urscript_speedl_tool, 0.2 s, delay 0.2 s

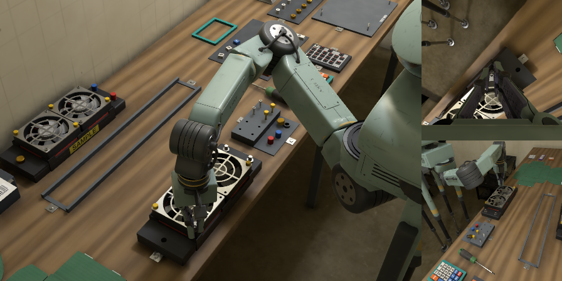R -28 944 748, 0 100 0, -98 0 -17, 7. Base. Camera 1025, 0 68 73, 100 -1 0

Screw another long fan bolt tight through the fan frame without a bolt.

speedl(in_tool([-0.001, 0.015, 0.000, 0.00, 0.00, 2.22]), a=5)
rq_move(255)
set_base([0.000, 0.000, 0.00])
